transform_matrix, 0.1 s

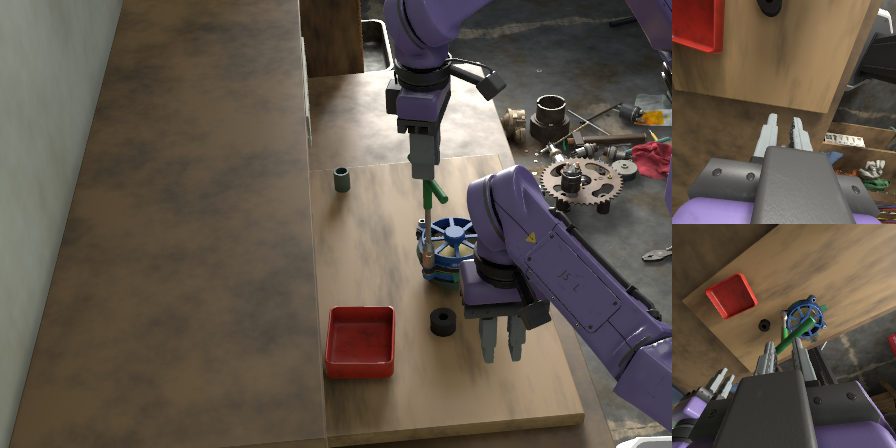R 490 -24 246, 0 0 -100, -26 -96 0, 24. L 416 201 131, 0 0 -100, -100 -6 0, 21. Base. Camera 538 1027 982, 6 -78 -62, -100 -1 -7
right matrix: 0.965 -0.263 -0.004 0.490 -0.263 -0.965 0.003 -0.024 -0.004 -0.002 -1.000 0.246; gripper: 0.024
left matrix: 0.055 -0.998 0.002 0.416 -0.998 -0.055 0.002 0.201 -0.002 -0.003 -1.000 0.131; gripper: 0.021
base: 0.000 0.000 0.000

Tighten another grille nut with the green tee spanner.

right matrix: 0.944 0.329 -0.005 0.490 0.329 -0.944 0.000 -0.024 -0.005 -0.002 -1.000 0.246
